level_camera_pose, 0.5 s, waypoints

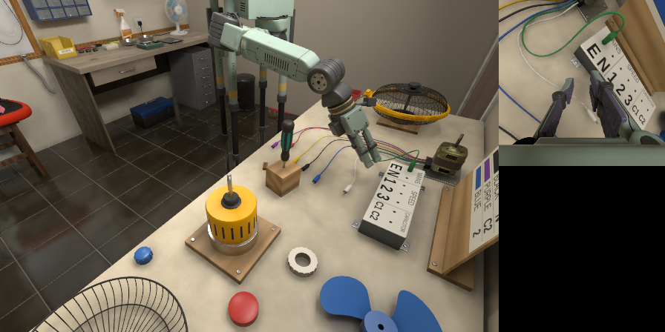R 311 397 553, 53 82 -23, 18 -38 -91, 28. Base. Camera 463, -1 61 79, 100 1 0
R578599388553582477518462409028 B500500500

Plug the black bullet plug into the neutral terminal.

R553602395514599491561485422028
